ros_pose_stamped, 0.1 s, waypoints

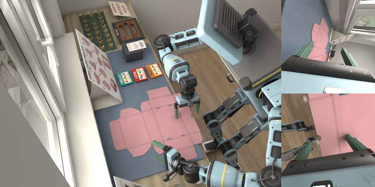R 358 -11 22, 5 24 -97, 100 -1 5, 110. L 608 191 114, 47 -83 -31, 1 -35 94, 90. Base. Camera 812 767 1326, -15 -60 -79, -95 30 -4
right_pose: {position: {x: 0.3576, y: -0.0112, z: 0.0220}, orientation: {x: -0.702, y: -0.701, z: -0.104, w: 0.070}}
right_gripper: {position: 0.1100}
left_pose: {position: {x: 0.6075, y: 0.1908, z: 0.1136}, orientation: {x: 0.797, y: 0.142, z: 0.195, w: 0.554}}
left_gripper: {position: 0.0900}
base: {forward: 0.0000, left: 0.0000, turn_left: 0.000}

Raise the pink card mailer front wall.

right_pose: {position: {x: 0.3623, y: -0.0098, z: 0.0099}, orientation: {x: -0.700, y: -0.699, z: -0.148, w: 0.017}}
right_gripper: {position: 0.0900}
left_pose: {position: {x: 0.6077, y: 0.1907, z: 0.1135}, orientation: {x: 0.797, y: 0.142, z: 0.194, w: 0.554}}
base: {forward: -0.0001, left: -0.0001, turn_left: 0.000}
